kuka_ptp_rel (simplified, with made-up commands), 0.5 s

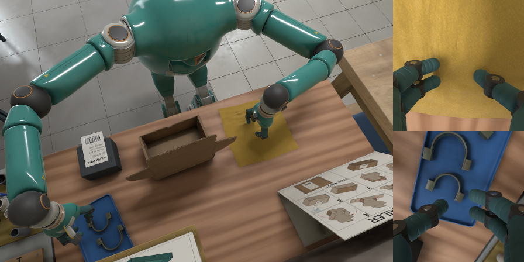R joints 117 87 -73 65 -83 91 -116, 616 -491 895, 16 1 -99, 52 -85 8, 24, tips 0 -21 145, 12 20 146, -12 20 146. L joints 105 65 -56 114 -86 100 73, 476 150 818, -1 -1 -100, 100 0 -1, 39, tips 0 26 143, 12 -30 145, -12 -29 145. Torso joints 305. Base. Camera 715 -179 1646, -33 13 -93, 33 94 1

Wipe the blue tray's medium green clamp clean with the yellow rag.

R: PTP_REL {A1 -3.81, A2 -1.24, A3 -0.40, A4 -0.77, A5 0.14, A6 -3.75, A7 -2.82}
R: GRIP(23.8)
R: SET_thumb({thumb_x 0.0, thumb_y -2.8, thumb_z 1.6})
R: SET_index({index_x 0.0, index_y 2.4, index_z 1.6})
R: SET_middle({middle_x 0.0, middle_y 1.4, middle_z 1.6})
L: PTP_REL {A1 -12.79, A2 15.66, A3 9.90, A4 -8.78, A5 11.70, A6 -10.33, A7 -24.54}
L: GRIP(49.7)
L: SET_thumb({thumb_x 0.0, thumb_y 20.8, thumb_z 6.4})
L: SET_index({index_x 0.0, index_y -14.4, index_z 3.8})
L: SET_middle({middle_x 0.0, middle_y -15.6, middle_z 3.3})
